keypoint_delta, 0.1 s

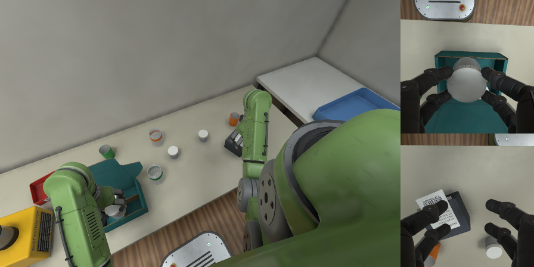R 196 668 441, 0 100 0, -88 0 -48, 49, tips 19 -33 147, 18 33 147, -18 33 147, -18 -32 147. L -315 658 153, 0 100 0, -88 0 -47, 35, tips 18 25 147, 18 -26 146, -18 -28 146, -18 28 146. Base. Camera 859, 0 81 59, 100 0 0

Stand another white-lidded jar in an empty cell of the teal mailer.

R499500500497500498505500503t500500500i500500500m500500500r500501500 L491519538512501508486501493t500488497i500516495m501518495r501483496 B500500500
